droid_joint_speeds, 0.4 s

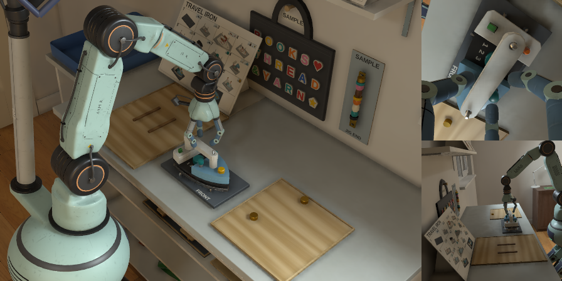R joints 4 6 116 0 53 -4, 368 -29 138, -7 -1 -100, 100 1 -7, 47, tips 0 -32 147, 27 16 146, -27 16 146. Torso joints 245. Base. Camera -560 -1107 1261, 52 58 -62, 75 -66 0

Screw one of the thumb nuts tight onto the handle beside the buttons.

[0.01, -0.06, -0.05, 0.00, 0.11, -0.02, 0.73, 0.000, 0.016, -0.002, -0.010, -0.006, 0.000, 0.009, -0.005, 0.000, 0.000, 0.000, 0.000, 0.000]
